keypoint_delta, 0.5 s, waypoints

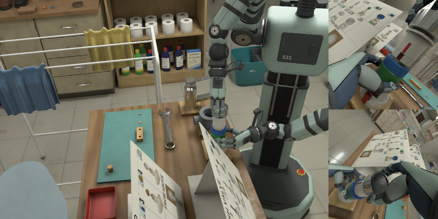R 159 729 911, 0 100 0, -15 0 -99, 63, tips 13 1 104, 20 77 105, 5 77 105, -8 34 55. L 166 860 910, -91 8 40, 41 2 91, 51, tips 15 -8 105, 20 -72 107, 7 -71 105, -9 -37 47. Base. Camera 950, -3 62 78, 100 6 0

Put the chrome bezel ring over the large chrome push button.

R503498500475499506526500497t500500500i500500500m500500500r500500500 L499508498495500489507503515t501460488i498510500m498522494r500500500 B500500500
